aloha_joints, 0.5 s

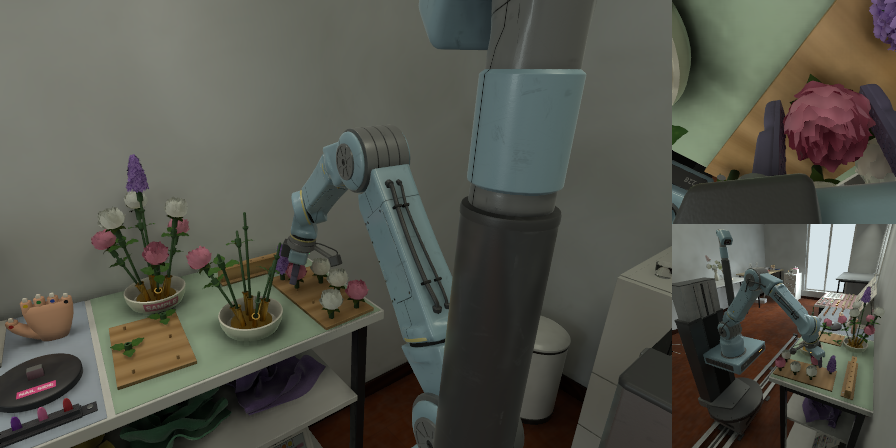R joints 7 33 -4 94 3 56 -86, 613 -56 56, 14 17 -97, 77 -64 0, 51. Torso joints 357. Base. Camera -179 392 534, 76 -55 -35, -59 -81 0
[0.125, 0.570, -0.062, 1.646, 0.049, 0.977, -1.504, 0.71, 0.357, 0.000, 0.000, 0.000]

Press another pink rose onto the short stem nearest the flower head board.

[0.190, 0.505, -0.009, 1.510, 0.037, 1.363, -1.533, 0.58, 0.357, 0.000, 0.000, 0.000]
